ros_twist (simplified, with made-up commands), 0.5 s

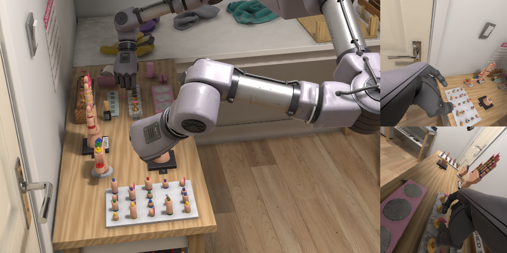R 331 -510 43, 0 0 -100, 33 94 0, 11, tips 15 28 108, 22 64 109, 5 44 70, -11 40 64, -27 38 56. L 440 312 310, -29 -67 -69, -96 25 16, 24, tips 15 -20 125, 23 -73 125, 5 -43 74, -11 -40 66, -27 -38 59. Base. Camera 675 1431 949, -24 -85 -47, -96 29 -5

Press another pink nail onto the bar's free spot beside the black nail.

right_twist: {linear: {x: -0.001, y: -0.010, z: 0.010}, angular: {x: -0.07, y: 0.02, z: 0.00}}
right_gripper: {position: 0.011}
right_thumb: {thumb_x: 0.000, thumb_y: 0.000, thumb_z: 0.000}
right_index: {index_x: 0.000, index_y: 0.000, index_z: 0.000}
right_middle: {middle_x: 0.000, middle_y: 0.000, middle_z: 0.002}
right_ring: {ring_x: 0.000, ring_y: 0.000, ring_z: 0.000}
right_little: {little_x: 0.000, little_y: -0.001, little_z: 0.003}
left_twist: {linear: {x: 0.000, y: 0.000, z: 0.000}, angular: {x: 0.00, y: 0.00, z: 0.00}}
left_gripper: {position: 0.023}
left_thumb: {thumb_x: 0.000, thumb_y: 0.000, thumb_z: 0.000}
left_index: {index_x: 0.000, index_y: 0.000, index_z: 0.000}
left_middle: {middle_x: 0.000, middle_y: 0.000, middle_z: 0.000}
left_ring: {ring_x: 0.000, ring_y: 0.000, ring_z: 0.000}
left_little: {little_x: 0.000, little_y: 0.000, little_z: 0.000}
cmd_vel: {linear: {x: 0.000, y: 0.000}, angular: {z: 0.000}}
